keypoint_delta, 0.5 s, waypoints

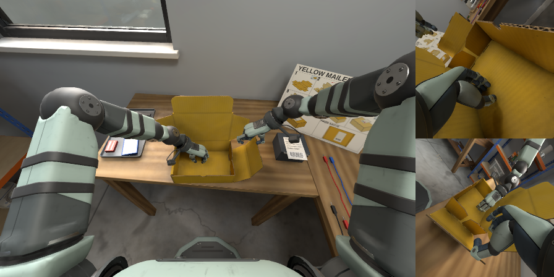R 160 478 352, -1 100 1, -100 -1 2, 30, tips 12 10 91, 13 68 91, 5 36 62, -8 34 55. L -40 608 353, 0 100 2, -100 0 -4, 19, tips 13 -24 104, 18 -55 105, 3 -56 105, -10 -57 102. Base. Head 0 52. Camera 623, 0 78 62, 100 0 0

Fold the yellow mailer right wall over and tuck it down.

R504493502497500499506500498t500500500i500500500m500500500r500500500 L498511499506501500497501500t499495500i500499501m500501500 B500500500
